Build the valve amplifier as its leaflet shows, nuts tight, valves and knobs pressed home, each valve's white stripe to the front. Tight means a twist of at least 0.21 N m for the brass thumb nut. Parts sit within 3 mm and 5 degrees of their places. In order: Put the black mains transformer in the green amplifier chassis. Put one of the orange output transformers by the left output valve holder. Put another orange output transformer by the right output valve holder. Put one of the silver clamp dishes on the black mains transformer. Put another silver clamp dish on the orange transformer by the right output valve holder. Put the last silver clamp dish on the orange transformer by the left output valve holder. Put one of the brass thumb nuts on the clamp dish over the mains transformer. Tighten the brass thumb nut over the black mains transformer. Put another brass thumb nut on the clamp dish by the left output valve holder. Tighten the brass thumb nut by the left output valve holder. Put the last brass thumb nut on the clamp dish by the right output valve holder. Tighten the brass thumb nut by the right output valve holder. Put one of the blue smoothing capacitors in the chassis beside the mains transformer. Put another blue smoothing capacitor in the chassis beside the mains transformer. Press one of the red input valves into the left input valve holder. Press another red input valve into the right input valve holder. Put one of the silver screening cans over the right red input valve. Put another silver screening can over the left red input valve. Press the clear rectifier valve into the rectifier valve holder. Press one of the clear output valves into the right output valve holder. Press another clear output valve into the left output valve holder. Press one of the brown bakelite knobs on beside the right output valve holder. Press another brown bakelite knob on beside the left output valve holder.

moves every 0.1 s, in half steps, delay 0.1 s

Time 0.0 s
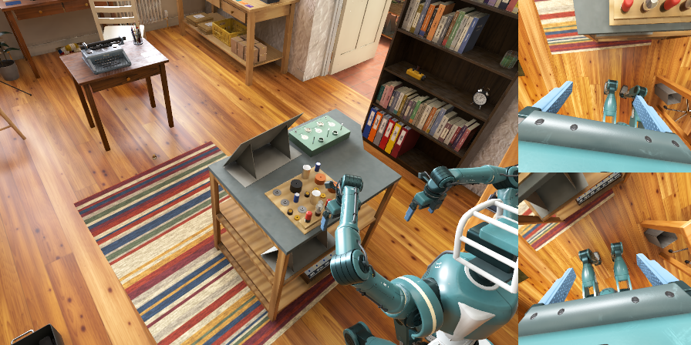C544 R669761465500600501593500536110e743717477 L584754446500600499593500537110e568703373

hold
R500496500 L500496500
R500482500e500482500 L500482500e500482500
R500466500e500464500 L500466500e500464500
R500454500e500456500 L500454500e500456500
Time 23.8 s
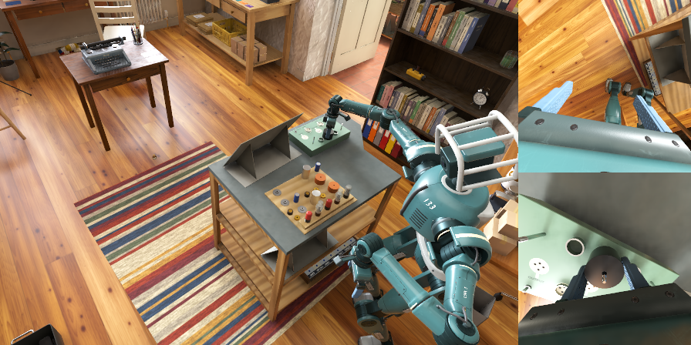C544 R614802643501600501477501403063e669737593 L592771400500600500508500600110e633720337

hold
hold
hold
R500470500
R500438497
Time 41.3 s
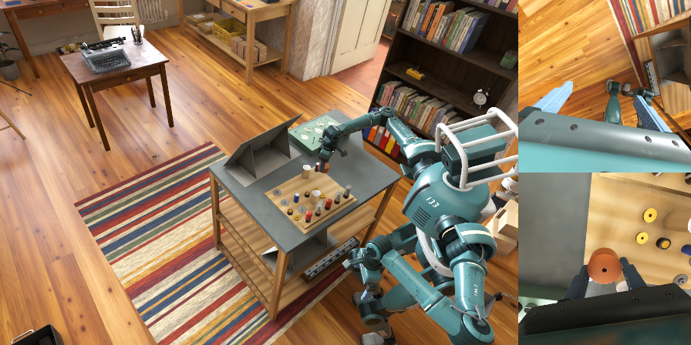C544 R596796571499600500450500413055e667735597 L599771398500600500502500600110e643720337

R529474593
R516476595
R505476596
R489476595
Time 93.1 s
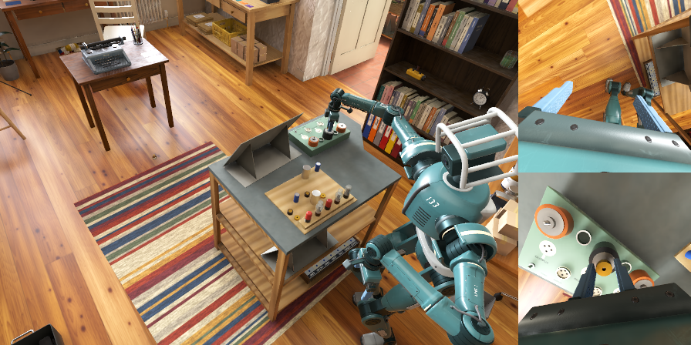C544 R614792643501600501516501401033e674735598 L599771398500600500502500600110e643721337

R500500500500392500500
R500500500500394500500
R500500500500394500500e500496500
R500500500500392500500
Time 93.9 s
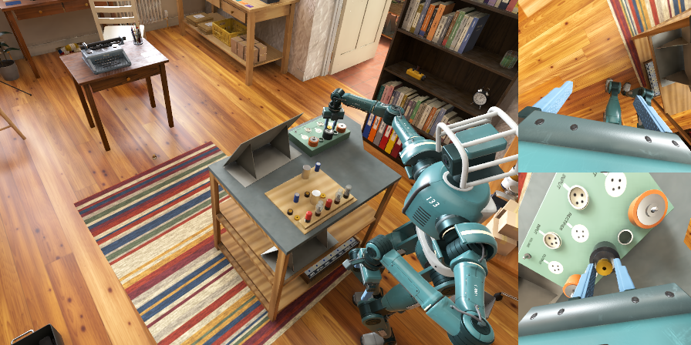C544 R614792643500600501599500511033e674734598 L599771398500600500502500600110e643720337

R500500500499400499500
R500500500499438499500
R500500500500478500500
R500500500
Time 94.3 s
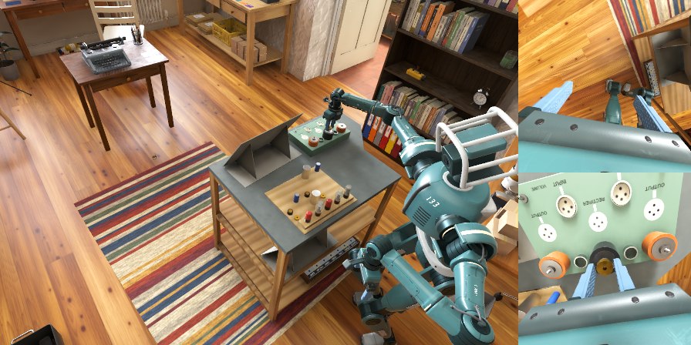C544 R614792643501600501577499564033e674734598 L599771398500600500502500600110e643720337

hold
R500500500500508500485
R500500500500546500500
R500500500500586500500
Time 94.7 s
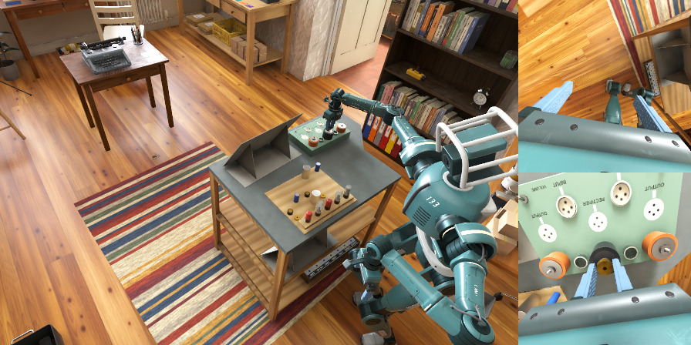C544 R614792643501600501585499552026e674734598 L599771398500600500502500600110e643720337

R500500500500604500500
R500500500500606500500
R500500500500608500500
R500500500500608500504
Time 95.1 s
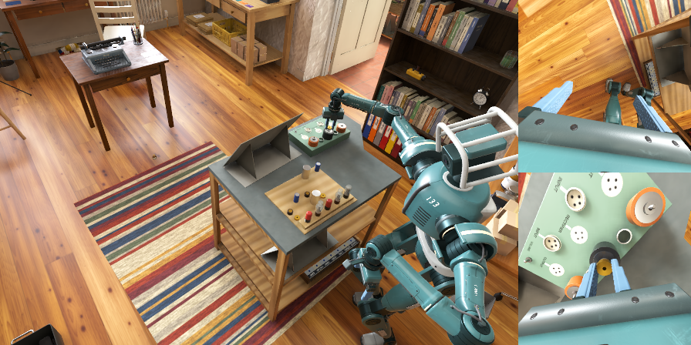C544 R614792643501600501597499476025e673734598 L599771398500600500502500600110e643720337

R500500500500608500500
R500500500501608501500
R500500500501608501500
R501500499500606500500
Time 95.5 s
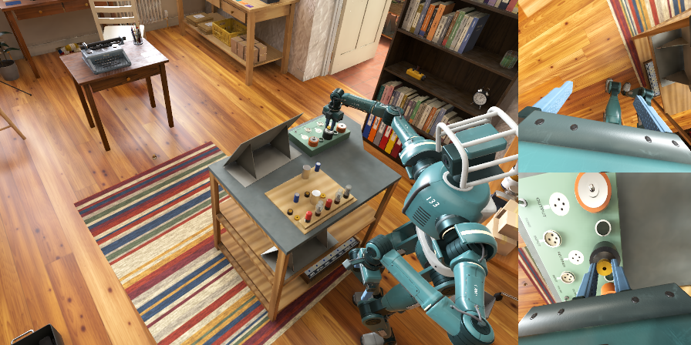C544 R613792643501600501549500413025e673735598 L599771398500600500502500600110e643720337

R501500499500606500500
R501500499500608500500
R501500499500608500500
R501502499501608501500
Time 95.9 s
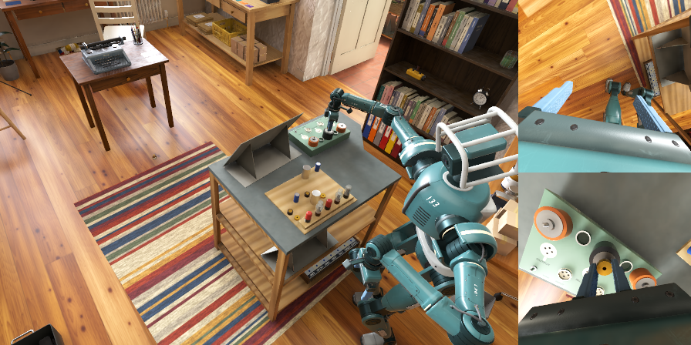C544 R613792643501600501481501402025e673735598 L599771398500600500502500600110e643720337

R501502499501608501500
R501502499500608500500
R501502499499608499500
R501502499500606500500
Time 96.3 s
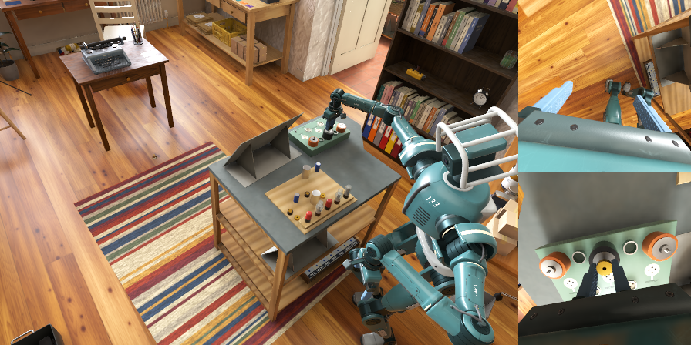C544 R613792643500600501416501446025e674735598 L599771398500600500502500600110e643720337

R501502499500606500500
R500502497499608501500
R500502497499608501500
R500502497499608501500
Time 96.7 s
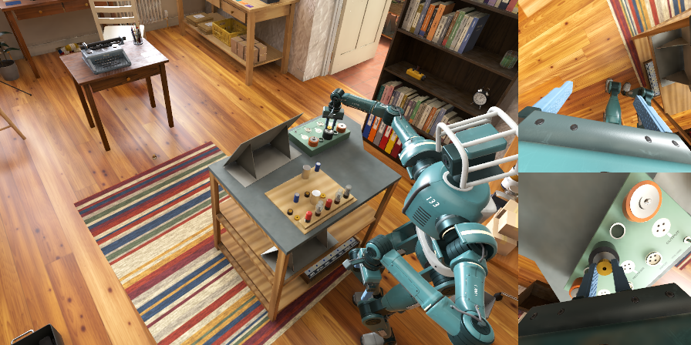C544 R614792643501600502403500524025e674735598 L599771398500600500502500600110e643720337

R500502497499608501500
R500502497499608501500
R500502497499606501500
R500502497500606500500
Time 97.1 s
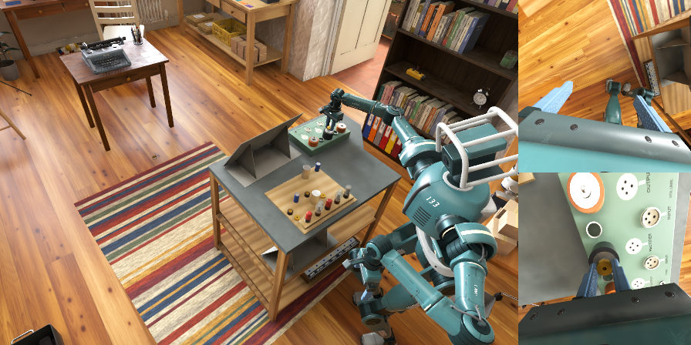C544 R614792643501600501450499587025e674735598 L599771398500600500502500600110e643720337

R499502499500608500500
R499502499499594501510
R499502499499518501508
R500500500500438500500
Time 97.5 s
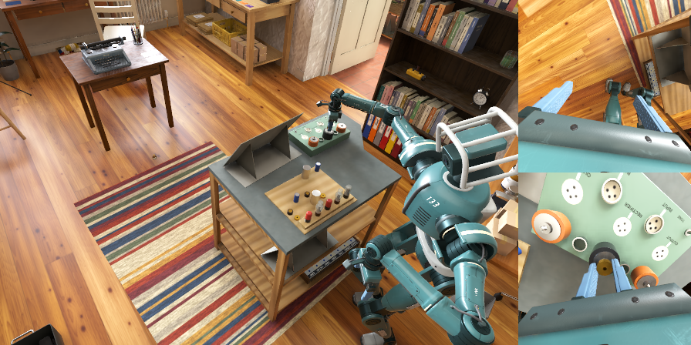C544 R614792643501600501516499599031e673735598 L599771398500600500502500600110e643720337

R500498500500400500500
R500500500500392500500
R500502500500392500500
R500500500500392500500
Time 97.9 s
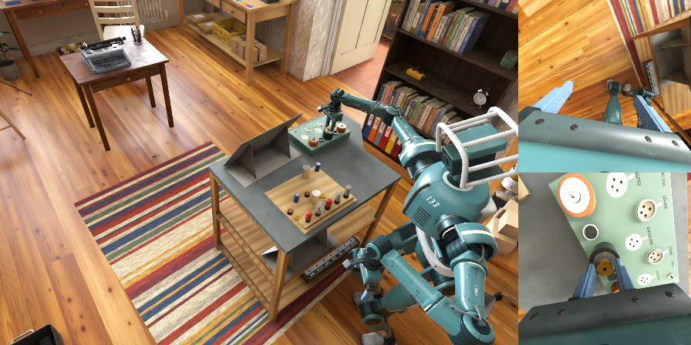C544 R614792643501600501438500578033e674735598 L599771398500600500502500600110e643720337

R500498500500392500500
R500500500500392500500
R500500500500392500500
R500500500500394500500
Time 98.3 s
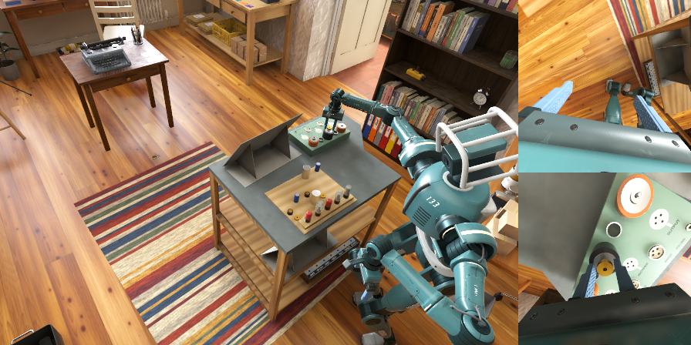C544 R614792643501600501402501519033e673735598 L599771398500600500502500600110e643720337

R500500500500394500500
R500500500500392500500
R500500500500392500500
R500500500500392500500
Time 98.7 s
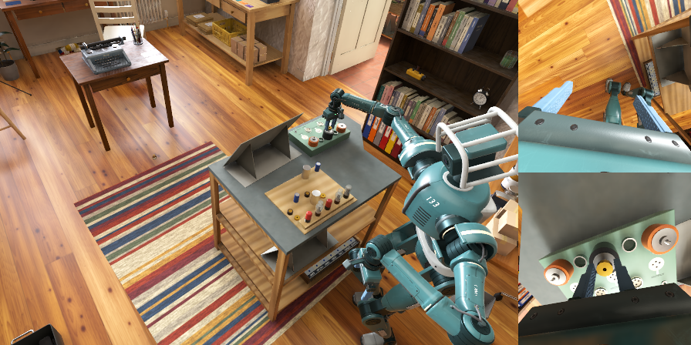C544 R614792643501600501425501434033e673735598 L599771398500600500502500600110e643720337

R500500500500392500500
R500500500500392500500
R500500500500394500500
R500500500500394500500
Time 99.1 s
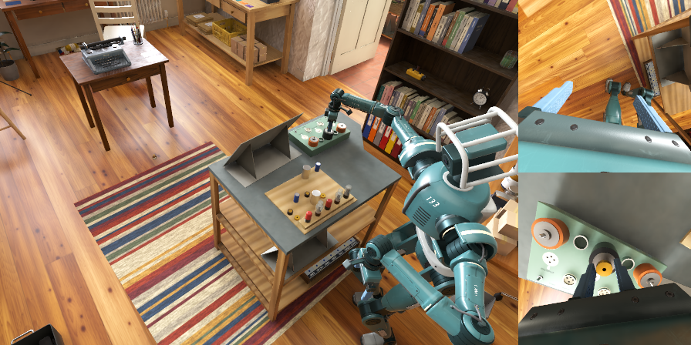C544 R614792643501600501486501401033e673735598 L599771398500600500502500600110e643720337

R500500500500392500500
R500500500500392500500
R499500501500392500500
R500500500500392500500
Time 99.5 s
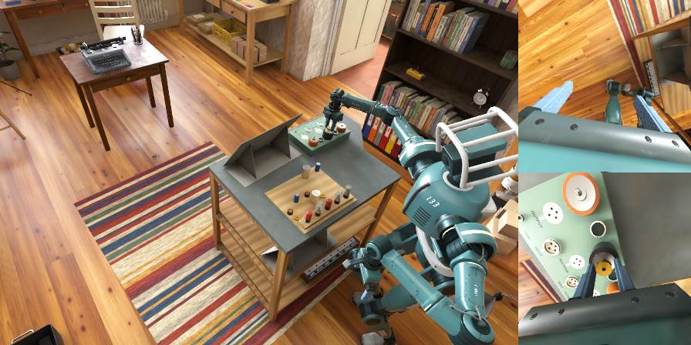C544 R614792643501600501569500428033e673735598 L599771398500600500502500600110e643720337

R500500500500394500500
R500500500500394500500
R500500500500392500500
R500502500500392500500
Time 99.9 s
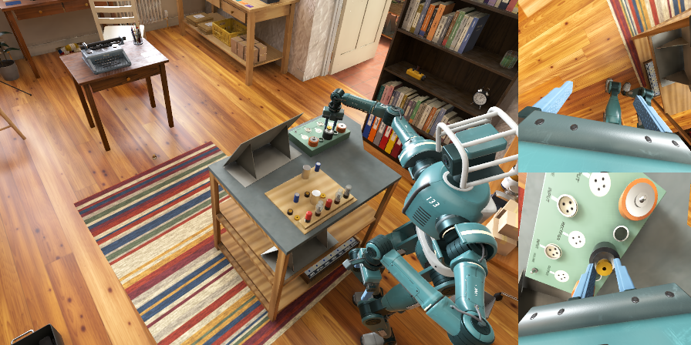C544 R614792643500600501599500490033e674735598 L599771398500600500502500600110e643720337

R500500500500392500500
R500500500501400499500
R500500500501438499500
R500500500499478499500
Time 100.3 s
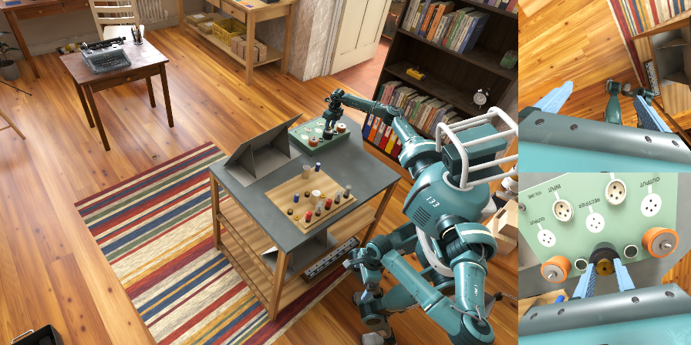C544 R614792643501600502580499560033e674735598 L599771398500600500502500600110e643720337

hold
hold
R500500500501546501485
R500500500501590501500
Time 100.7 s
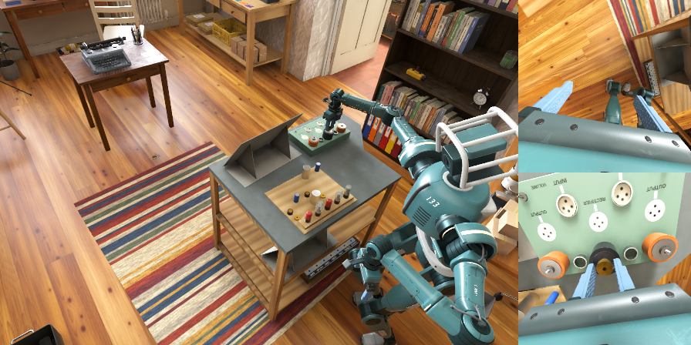C544 R614792643501600501585499553030e674735598 L599771398500600500502500600110e643720337

R500500500500606500500
R500500500500608500500
R500500500500608500500
R500500500500608500500
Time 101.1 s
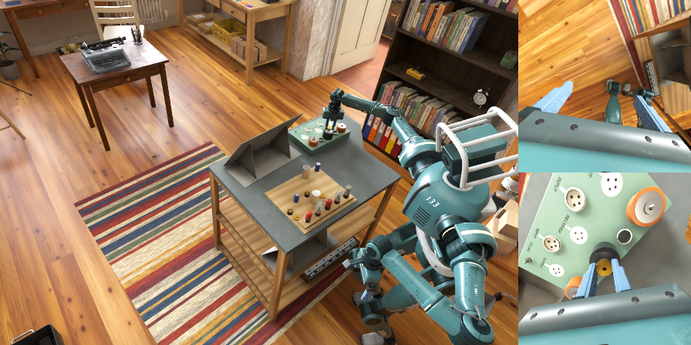C544 R613792643501600501597499475026e673735598 L599771398500600500502500600110e643720337

R500500500500608500500
R500500500500608500500
R501500499501608501500
R501500499501608501500
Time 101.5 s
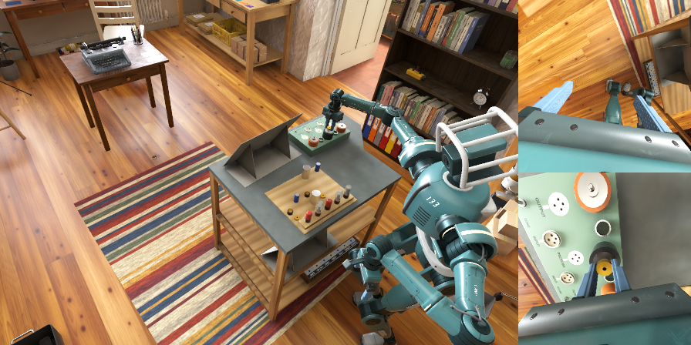C544 R613792643501600501557500418026e673736598 L599771398500600500502500600110e643720337

R501500499500606500500
R501500499500606500500
R501500499500608500500
R501500499499608501500
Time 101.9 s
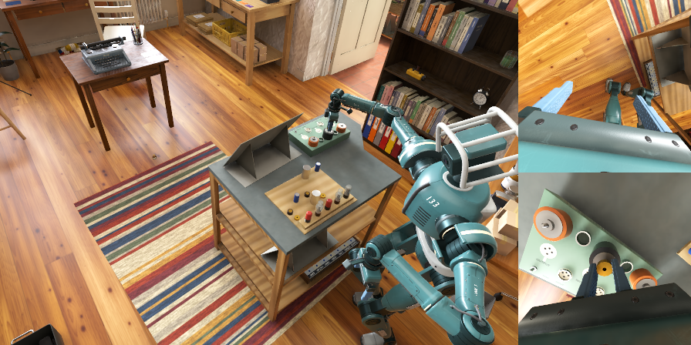C544 R614792643501600501471502404025e674736598 L599771398500600500502500600110e643720337

R500500500499608501500
R500500500500608500504
R500500500500608500500
R500500500500608500500
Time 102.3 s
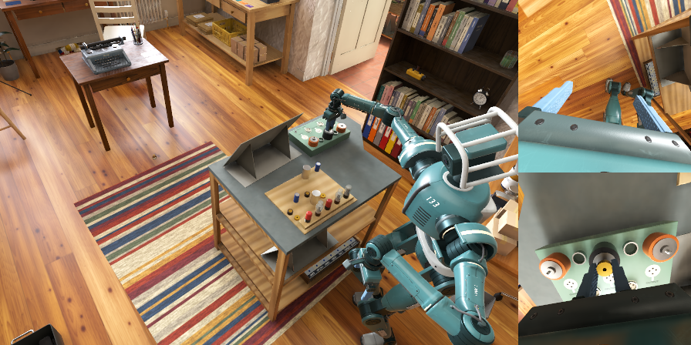C544 R614792643501600501416501446025e673736598 L599771398500600500502500600110e643720337

R500500500500608500500
R500500500501608501500
R500500500501608501500
R500500500500606500500
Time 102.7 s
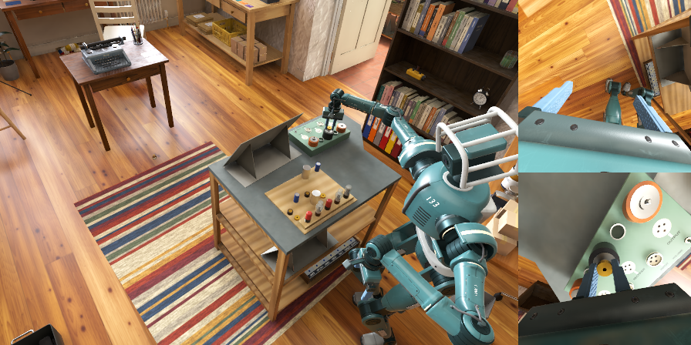C544 R613792643501600501406500534025e673736598 L599771398500600500502500600110e643720337

R500500500500606500500
R500500500500608500500
R501500499501608501500
R501500499501608501500
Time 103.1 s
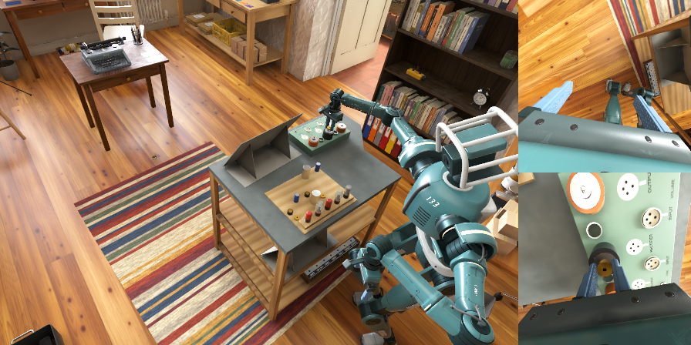C544 R613792643501600501459499591025e673736598 L599771398500600500502500600110e643720337

R501500499500608500500
R501500499500594500510
R501500499500518500508
R501500499500436500500
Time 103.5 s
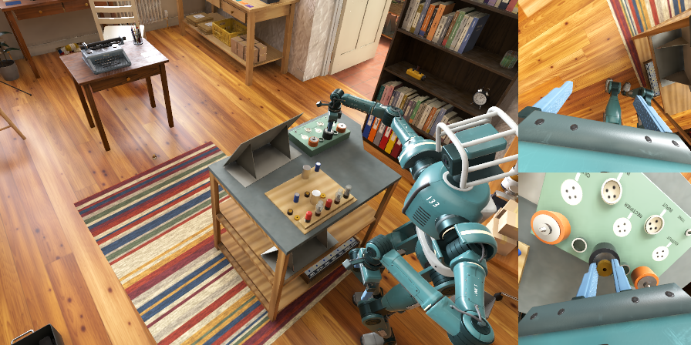C544 R614793643501600501516499599030e673736598 L599771398500600500502500600110e643720337

R500500500500400500500
R500500500500394500500
R500500500500392500500
R500500500500392500500
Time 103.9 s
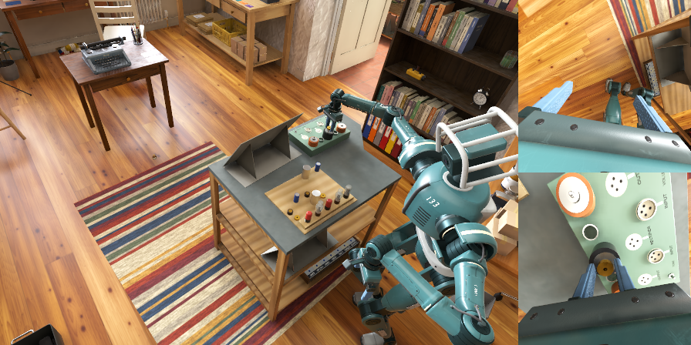C544 R614793643501600501447499585033e674736598 L599771398500600500502500600110e643720337

R499500501500392500500
R499500501500392500500
R500500500500392500500
R500500500501392499500
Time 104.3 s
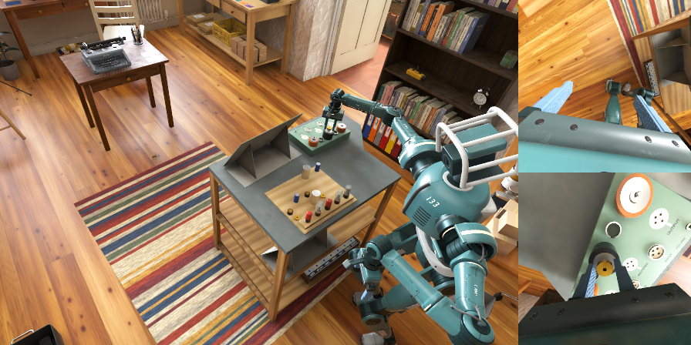C544 R614793643500600501400500509033e674736598 L599771398500600500502500600110e643720337

R500500500501392499500
R499500499500394500500
R500500500499394499500
R500500500500392500500
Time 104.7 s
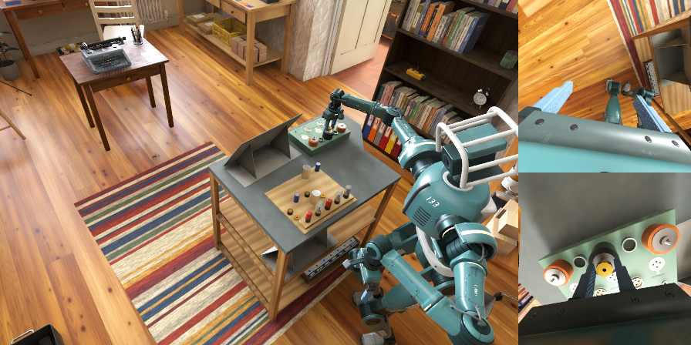C544 R614793643501600501418501443033e674736598 L599771398500600500502500600110e643720337

R500500500500392500500
R501500501500392500500
R500500500500392500500
R499500499500394500500
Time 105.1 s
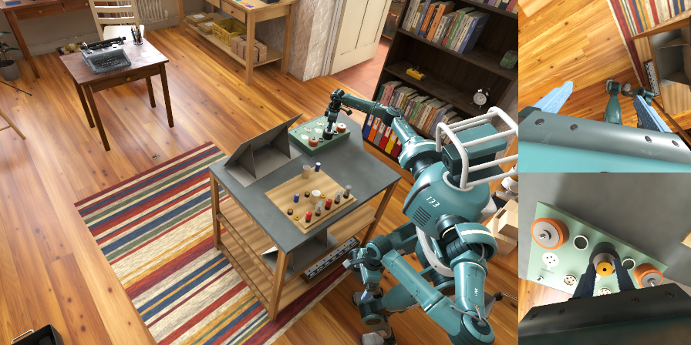C544 R614793643501600501485501401033e674736598 L599771398500600500502500600110e643720337

R500500500500394500500
R500500500500392500500
R500500500500392500500
R500500500501392499500
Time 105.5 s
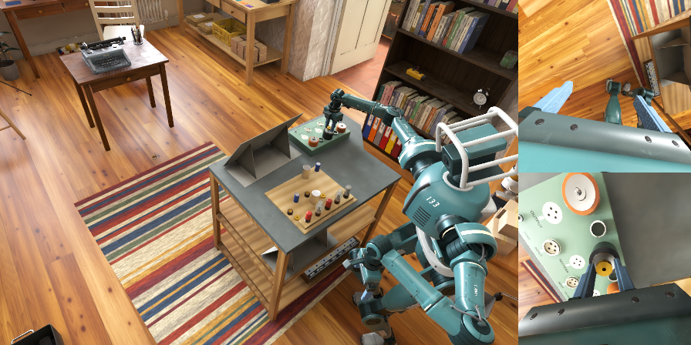C544 R614792643500600501569501428033e674736598 L599771398500600500502500600110e643720337

R500500500501392499500
R500500500499394499500
R500500500499394499500
R500500500500392500500
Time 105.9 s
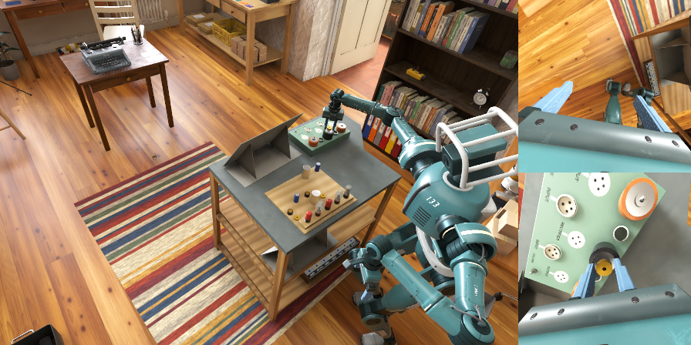C544 R613793643501600501600499499033e673736598 L599771398500600500502500600110e643720337

R500500500500392500500
R500500500500400500500
R500500500500438500500
R500500500500478500500
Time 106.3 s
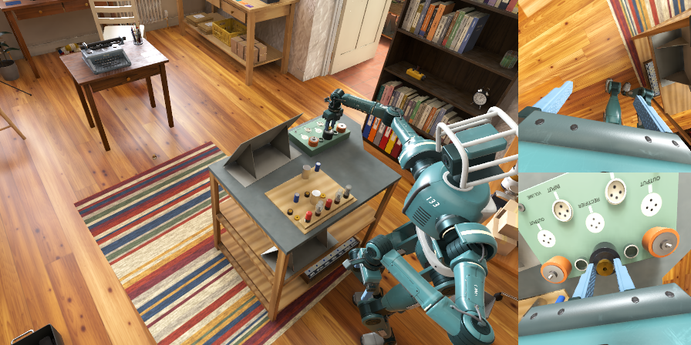C544 R614792643500600501579499562033e674736598 L599771398500600500502500600110e643720337

hold
R500500500
R500500500500508500485
R500500500500544500500
